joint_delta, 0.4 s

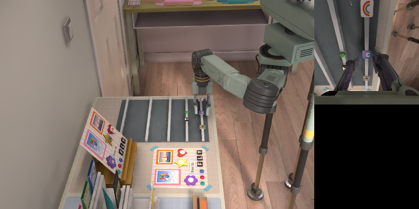R joints -54 108 79 142 72 87 23, 506 -83 31, 4 8 -100, -93 37 0, 34. Torso joints 558. Base. Camera 1050 1100 1031, -22 -77 -60, -95 32 -6

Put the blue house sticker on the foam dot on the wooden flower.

R502499504500504498499500 B500500500
